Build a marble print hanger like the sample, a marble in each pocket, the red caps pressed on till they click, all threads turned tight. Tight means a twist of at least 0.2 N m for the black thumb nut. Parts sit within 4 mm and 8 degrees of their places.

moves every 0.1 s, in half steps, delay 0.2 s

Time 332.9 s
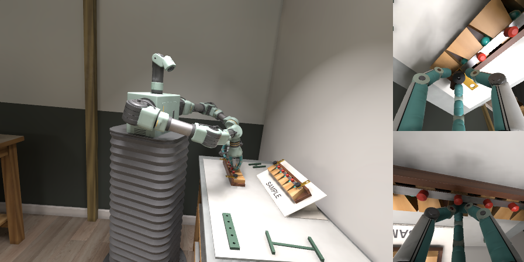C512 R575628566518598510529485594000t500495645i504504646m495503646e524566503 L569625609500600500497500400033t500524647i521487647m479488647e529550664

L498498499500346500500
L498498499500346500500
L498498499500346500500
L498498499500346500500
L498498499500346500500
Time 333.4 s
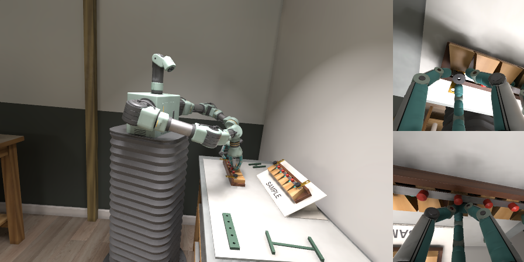C512 R575628566518598510529485594000t500495645i504504646m495503646e524566503 L569625609500600500582500443033t500524647i521487647m479488647e528550664

L498498499500346500500
L498498499498346499500
L500498500498346499500
L500498500500346500500e500504500
L500498500499346502500
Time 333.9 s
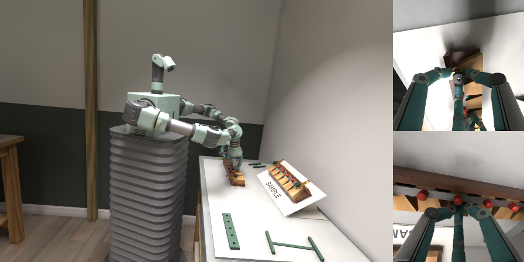C512 R575628566518598510529485594000t500495645i504504646m495503646e524566503 L569625608500600500587500549033t500524647i521487647m479488647e528553664

L498498499499346502500
L498500499500346500500
L498500499500346500500
L499500497500348500500
L498498499500358500500
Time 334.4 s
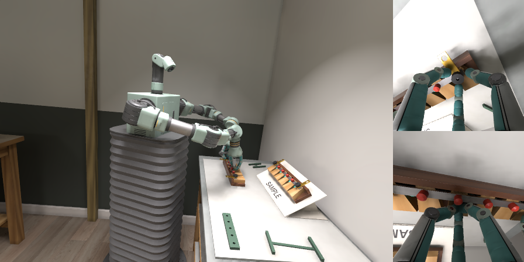C512 R575628566518598510529485594000t500495645i504504646m495503646e524566503 L569625609500600500484500599033t500524647i521487647m479488647e527555664

L498498499500400500500
hold
hold
hold
hold
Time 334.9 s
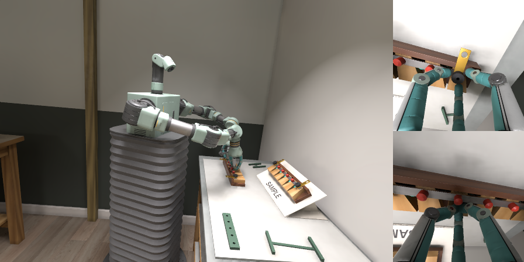C512 R575628566518598510529485594000t500495645i504504646m495503646e524566503 L569625608500600500427500568033t500524647i521487647m479488647e527556664

Lt500499500i499501500m501500500
L500500500t500495500i496503500m505502500
hold
Lt500495500i496503500m505502500
Lt500495500i495503500m505503500
Lt500499500i500500499m505503500
Lt500499499i498501499m501501499
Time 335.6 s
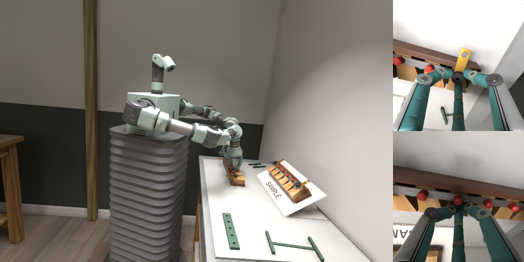C512 R575628566518598510529485594000t500495645i504504646m495503646e524566503 L569625609500600500427500568024t500519647i518490647m484490647e527557664

Lt500491496i489506494m510506494
Lt500485493i482511490m516509490
L498498499500530500500t500485493i481511490m517510490
L500498500500578500500
L500496500500622500500
L501496498500644500500t500487494i484512491m517507491e506486499
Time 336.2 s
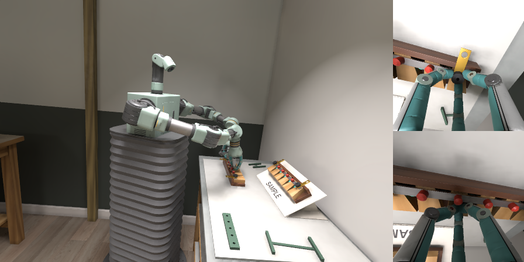C512 R575628566518598510529485594000t500495645i504504646m495503646e524566503 L569626609500600500433500574019t500517646i516490646m485492646e527556664

L501496498500652500500
L501496498500654500500t500485493i482514489m520508489
L499498497500654500500t500484492i479515487m522509487
L499498497500654500500t500482491i477517485m524511485
L499496497501654498500
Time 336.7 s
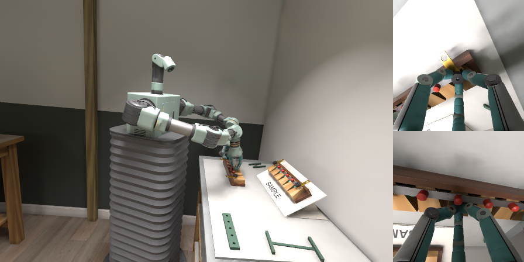C512 R575628566518598510529485594000t500495645i504504646m495503646e524566503 L569626608500600500518500598019t500517646i516490646m485493646e528554664

L498496499501654498500i478517485m525510485
L498496499501654498500
L498496499500654500500e503488499
L498496499500654500500
L498496499500654500500
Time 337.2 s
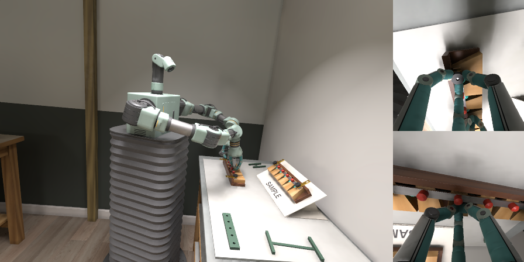C512 R575628566518598510529485594000t500495645i504504646m495503646e524566503 L569626608500600500599500516019t500516646i516490646m485493646e529553664

L497496501500654500500
L497496501500654500500
L497496501500654500500i478517485m525509485
L497496501500654500500
L499496502498654499500e503486499
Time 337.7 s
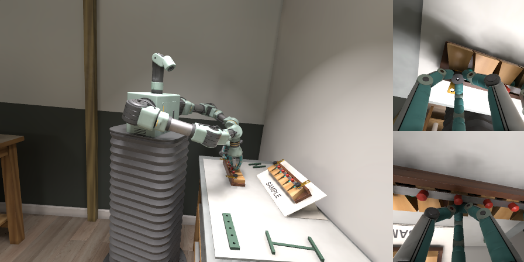C512 R575628566518598510529485594000t500495645i504504646m495503646e524566503 L569626608500600500567500426019t500516646i516490646m485493646e529551664

L499496502498654499500
L499496502498654499500
L499496502501652498500
L500496500501654498500t500482490i478517484m525508485
L500496500501654498500
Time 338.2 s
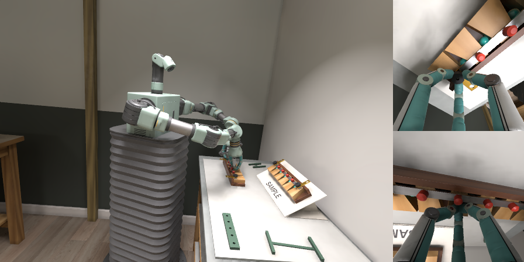C512 R575628566518598510529485594000t500495645i504504646m495503646e524566503 L568626608500600500463499407019t500517646i516490646m486492646e529549664

L500496500500654500500
L502496501500654500500t500483491i478516486m523510486
L501496498500622500500t500492496i489508494m512504494
L501496498500576500500t500501500i499500500m499500500
Lt500502500i501499500m498499500
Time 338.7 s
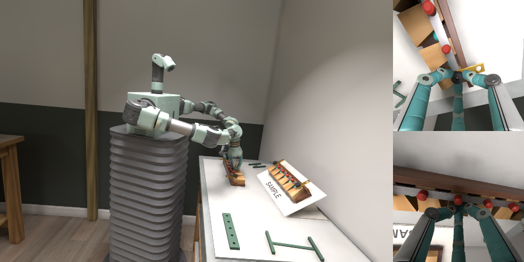C512 R575628566518598510529485594000t500495645i504504646m495503646e524566503 L568626609500600500400500502019t500517646i517491646m487492646e529547664

Lt500502500i502499500m498498500
Lt500503500i503499500m498498500
Lt500504500i504498500m496497500
Lt500504500i503499500m496497500
hold
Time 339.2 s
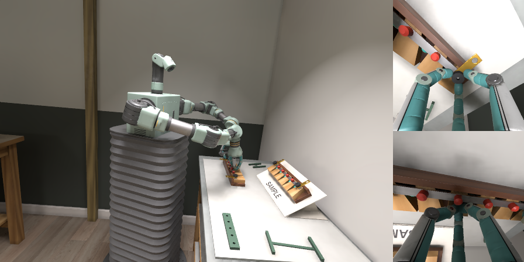C512 R575628566518598510529485594000t500495645i504504646m495503646e524566503 L569626609500600499403500524025t500520647i519489647m483490646e529547664

Lm498499500
hold
L498498499500468500500e504494498
L498496499500422500500
L498496499500378500500
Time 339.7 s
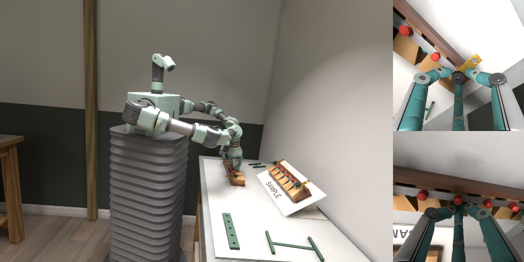C512 R575628566518598510529485594000t500495645i504504646m495503646e524566503 L569626609500600500403500524033t500524647i522488647m479488646e529547664

L498496499500356500500
L499496502500348500500
L500496500500346500500
L500498500499346502500
L500498500499346502500
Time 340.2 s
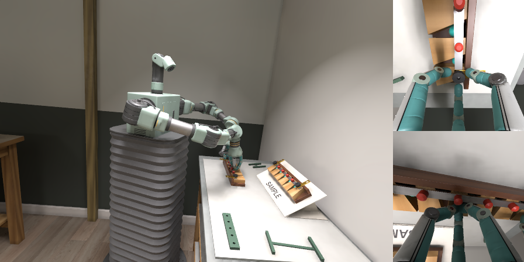C512 R575628566518598510529485594000t500495645i504504646m495503646e524566503 L569625609500600500420500440033t500524647i522488647m479488646e529547664

L498498499500346500500
L497498501500346500500
L498498499500346500500
L498498499500346500500e500506500
L500498500500346500500
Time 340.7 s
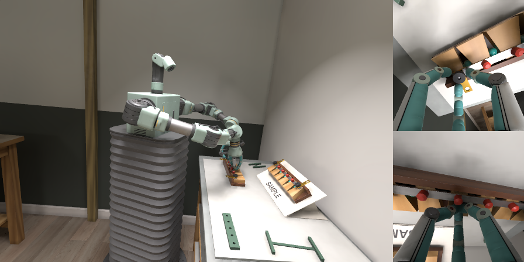C512 R575628566518598510529485594000t500495645i504504646m495503646e524566503 L569625609500600500530500405033t500524647i522488647m479488646e528550664

L498498499500348500500
L498498499500348500500
L498498499500346500500
L500498500499346502500
L498498499499346502500e500504500
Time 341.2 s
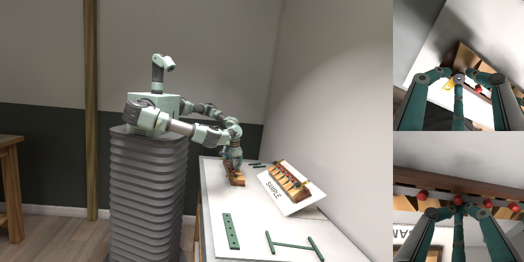C512 R575628566518598510529485594000t500495645i504504646m495503646e524566503 L569625609500600500596500473033t500524647i522488647m479488646e528551664

L500498500500346500500
L498498499500346500500
L498498499500346500500
L498498499500346500500
L498500499500346500500
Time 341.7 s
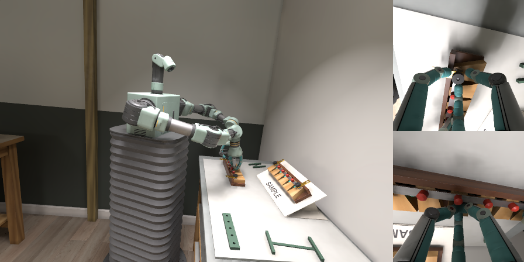C512 R575628566518598510529485594000t500495645i504504646m495503646e524566503 L569625609500600500567500575033t500524647i522488647m479488646e528553664

L498500499500346500500
L499500497499346502500
L500500500499348502500e502506497
L500500500500378500500
L500498500500426500500
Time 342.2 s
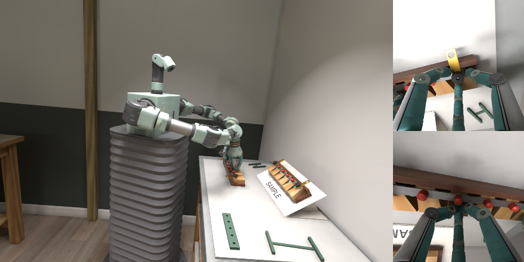C512 R575628566518598510529485594000t500495645i504504646m495503646e524566503 L569625609500600500453500588033t500524647i522488647m479488646e527556664

L498498499500468500500
hold
L498498499
hold
hold
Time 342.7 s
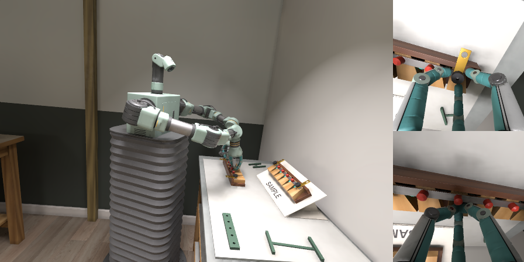C512 R575628566518598510529485594000t500495645i504504646m495503646e524566503 L569625609500600500427500568033t500524647i522488647m479488646e527556664

Lt500495500i495502500m504502500
hold
Lt500495500i495502500
Lt500495500i499500500m504502500
Lt500495500m504502500
Lt500500499m504502500
Lt500498499i496502498m501501499
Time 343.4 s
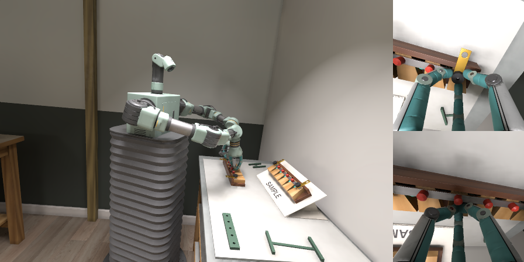C512 R575628566518598510529485594000t500495645i504504646m495503646e524566503 L569625609500600500427500568023t500518647i519489647m484490647e527556664

Lt500491495i486508493m510506494
Lt500484493i480512489m516510490
Lt500485493
L500496500501510498500i482510491
L501496498501552498500t500485493i480510489m518511489
L501496498501598498500i480511489
L501496498500632500500t500483491i478512487m521512487
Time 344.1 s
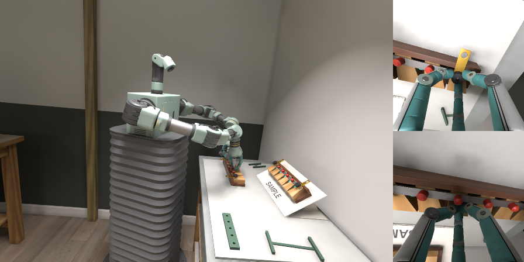C512 R575628566518598510529485594000t500495645i504504646m495503646e524566503 L569626609500600500429500570020t500517646i516491646m485491646e527556664

L503496499500646500500t500481490i477513485m523513485
L501496498500648500500
L501496498500648500500
L502496497501648498500
L500496496500650500500
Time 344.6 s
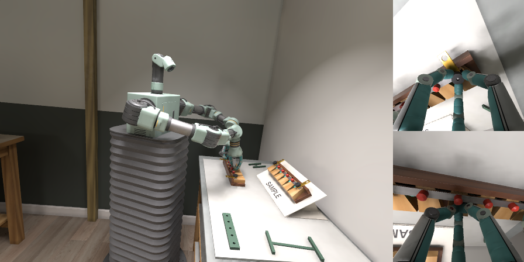C512 R575628566518598510529485594000t500495645i504504646m495503646e524566503 L569626609500600500515500599019t500516646i516491646m485492646e528554664

L500496496500650500500
L499496497500650500500
L498496496500650500500e507484497
L498496496500650500500
L498496496500650500500
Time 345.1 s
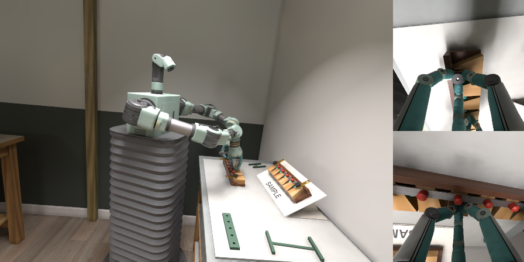C512 R575628566518598510529485594000t500495645i504504646m495503646e524566503 L569626608500600500594500534019t500516646i516491646m485491646e528553664

L497496498500642500500
L497496498500618500500
L497496498500590500500
L497496498500570500500
L497496498500560500500
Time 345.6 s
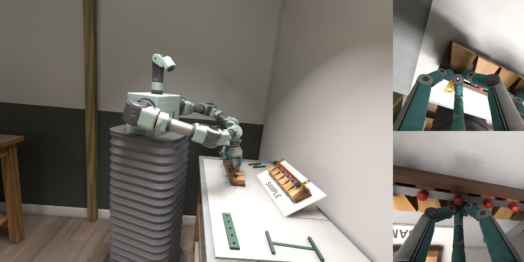C512 R575628566518598510529485594000t500495645i504504646m495503646e524566503 L569626608500600500576500435019t500516646i516490646m485492646e529550664

L497496498500558500500
L497496498500558500500
L496496500500558500500i478514486m524512485
L496496500500558500500
L496496500500558500500
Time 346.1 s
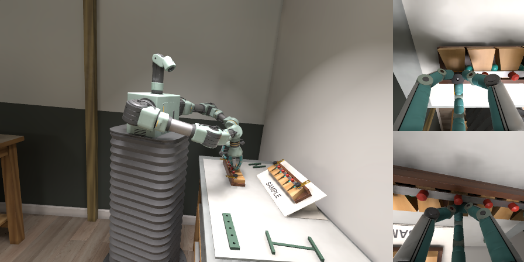C512 R575628566518598510529485594000t500495645i504504646m495503646e524566503 L569626608500600500546500411019t500516646i515490646m484492646e529550664

L497496501500558500500i479516486
L497496501500558500500
L497496501500560500500i481519486m525508485
L497496501500560500500t499487494i488516491m519502491
L498496499500556500500t499486493i486518490m521502490
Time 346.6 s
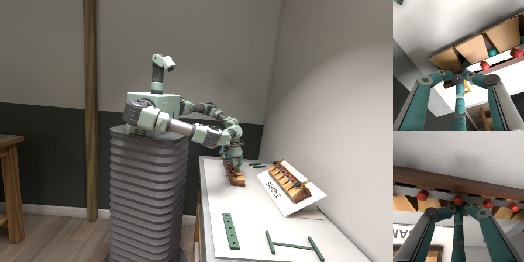C512 R575628566518598510529485594000t500495645i504504646m495503646e524566503 L568626608500600500501500400018t500516646i514487646m484496645e529549664

L498496499500544500500t499484492i484520488m524503488
L500496500500532500500t499482490i481521485m525505485
L500496500500524500500
L498498499500500500500i481522485m525505486
Lm525504486
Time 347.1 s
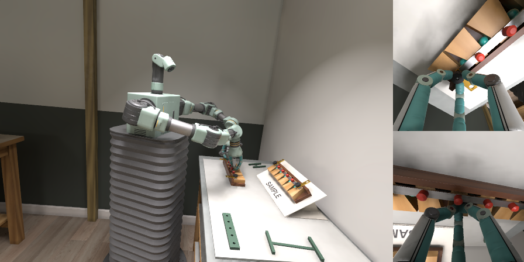C512 R575628566518598510529485594000t500495645i504504646m495503646e524566503 L568626608500600500472500404018t500516646i515488646m485495645e529549664

hold
hold
hold
L498498499500502500500t499482491i481522485m526504486
L500498500500510500500
L500498500500520500500t499482491i482523485m526503486
